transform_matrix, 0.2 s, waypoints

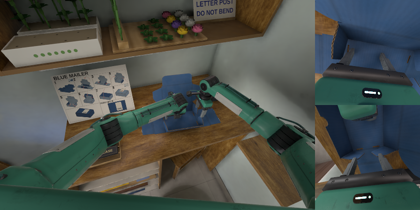R 669 -217 85, -1 0 -100, 97 26 -1, 67. L 664 -61 17, 26 6 -96, 25 -97 0, 80. Base. Camera 127 4 745, 65 4 -76, 7 -100 0
right matrix: -0.258 0.966 -0.009 0.669 0.966 0.258 -0.001 -0.217 0.001 -0.010 -1.000 0.085; gripper: 0.067
left matrix: 0.935 0.246 0.256 0.664 0.237 -0.969 0.065 -0.061 0.264 0.000 -0.965 0.017; gripper: 0.080
base: 0.000 0.000 0.000

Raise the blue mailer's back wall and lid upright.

right matrix: -0.257 0.966 -0.021 0.671 0.966 0.257 -0.003 -0.215 0.003 -0.021 -1.000 0.067; gripper: 0.052
left matrix: 0.935 0.255 0.246 0.663 0.247 -0.967 0.065 -0.059 0.254 0.000 -0.967 0.001
